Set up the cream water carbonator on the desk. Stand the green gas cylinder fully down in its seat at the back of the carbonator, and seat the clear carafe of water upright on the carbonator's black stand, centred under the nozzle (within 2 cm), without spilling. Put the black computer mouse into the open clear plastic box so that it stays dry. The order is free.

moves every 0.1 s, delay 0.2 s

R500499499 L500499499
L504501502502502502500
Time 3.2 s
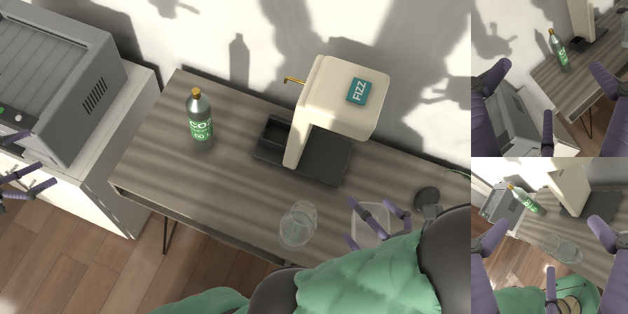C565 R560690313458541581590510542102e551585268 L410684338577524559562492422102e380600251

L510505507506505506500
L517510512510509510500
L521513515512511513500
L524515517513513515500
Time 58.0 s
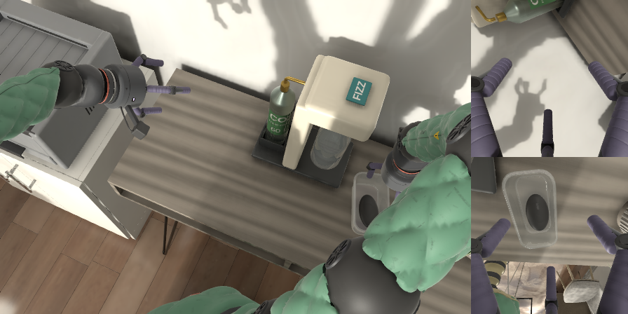C565 R593732339513599498593488535102e568597297 L468688380565564541456576452102e413601282

hold
R500495498500500498500
hold
hold
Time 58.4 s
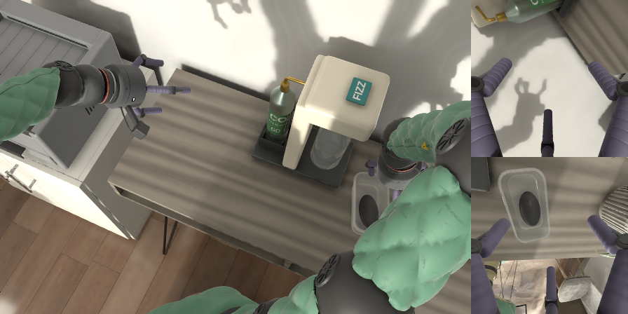C565 R593726338526597499591476535102e564593293 L468688380565564541456576452102e413601283

hold
hold
hold
hold
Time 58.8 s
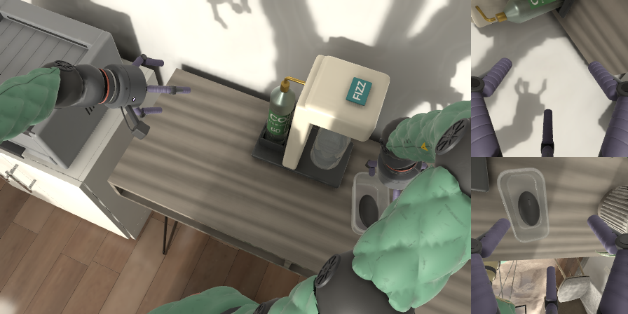C565 R593725338526597499591476535102e564593293 L468688380565564541456576452102e413601282

hold
hold
hold
hold
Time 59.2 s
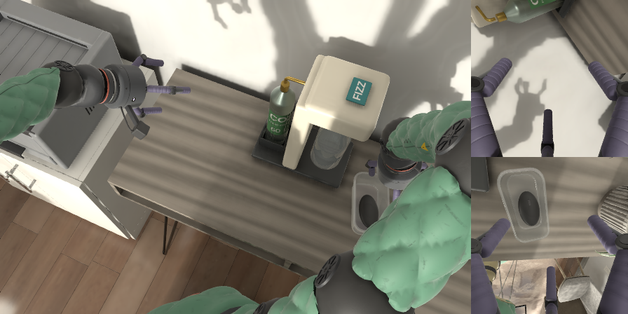C565 R593725338526597499591476535102e564593293 L468688380565564541456576452102e413601282

hold
hold
hold
hold
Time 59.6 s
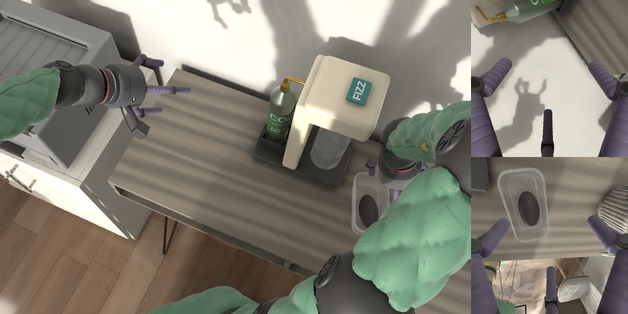C565 R593725338526597499591476535102e564593293 L468688380565564541456576452102e413601282

done
